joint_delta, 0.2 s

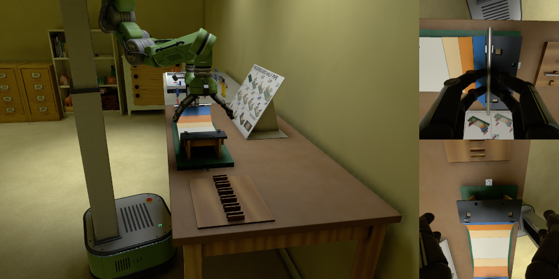R joints 62 -33 66 72 132 131 -95, 240 -500 939, 0 -2 -100, -97 25 0, 126, tips 19 -96 131, 18 96 132, -18 96 133, -18 -96 132. L joints -53 -14 65 42 37 -114 -15, 336 -138 899, 0 1 -100, 27 96 1, 8, tips 19 11 146, 18 -12 147, -18 -12 147, -18 11 146. Torso joints 825. Base. Camera -133 -1400 1259, 37 85 -37, 92 -40 0

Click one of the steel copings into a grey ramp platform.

Rt500501500i500500500m500500500r500500500 L499496509501505491506511t500506500i500495499m500495499r500505500 B500500500
